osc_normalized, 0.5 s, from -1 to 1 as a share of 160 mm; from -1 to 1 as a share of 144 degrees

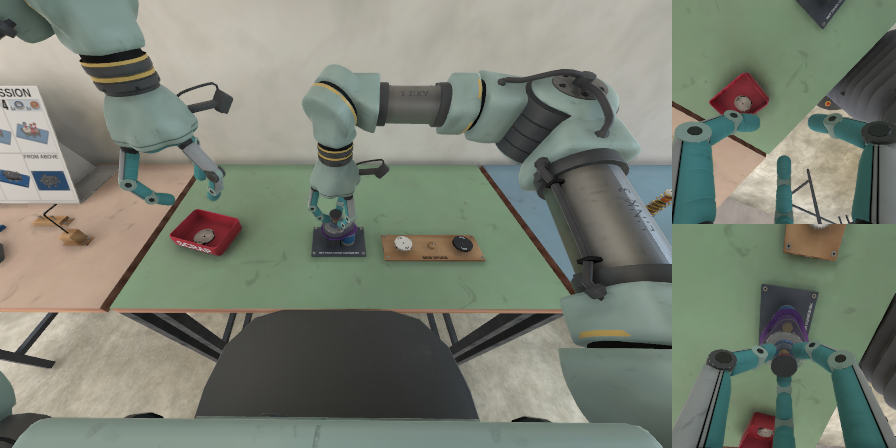R 446 5 92, 0 0 -100, -93 37 0, 21, tips 0 -18 145, 16 9 146, -16 9 145. L 384 233 219, 0 0 -100, -37 -93 1, 59, tips 0 38 139, 32 -19 139, -33 -19 139. Base. Head 0 48. Camera 102 2 455, 67 0 -75, 1 -100 0

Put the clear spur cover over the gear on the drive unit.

[0.003, 0.000, 0.075, 0.000, 0.000, 0.000, 0.92, 0.000, 0.000, 0.000, 0.000, 0.000, 0.000, 0.000, 0.000, 0.000, 0.003, 0.000, -0.001, 0.000, 0.000, 0.000, 0.17, 0.000, 0.000, 0.000, 0.000, 0.000, 0.000, 0.000, 0.000, 0.000, 0.000, 0.000, 0.000, 0.000, 0.000]
